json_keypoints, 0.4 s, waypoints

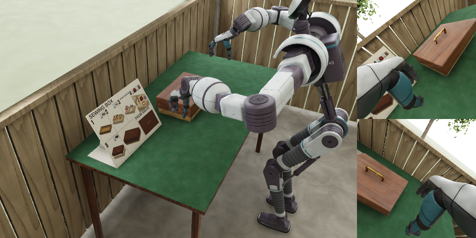R 593 -123 258, 0 -1 -100, 100 3 0, 100, tips 21 -2 153, 30 118 155, 5 118 154. L 575 424 158, 0 0 -100, -92 38 -1, 50, tips 21 -23 153, 30 -93 155, 6 -93 155. Base. Camera -146 1710 1158, 40 -71 -58, -87 -50 1
{"right": {"points": [593.4, -122.6, 377.5, 533.0, -125.0, 257.8, 652.6, -121.5, 257.2], "thumb": [21.1, -2.1, 153.5], "index": [29.7, 117.8, 154.6], "middle": [5.3, 118.1, 154.4]}, "left": {"points": [574.9, 424.0, 277.8, 543.1, 436.9, 157.6, 607.8, 410.2, 158.0], "thumb": [21.2, -22.9, 153.0], "index": [30.0, -93.1, 154.7], "middle": [5.7, -93.3, 154.8]}, "base": [0.0, 0.0, 0.000]}

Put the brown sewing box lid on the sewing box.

{"done": true}
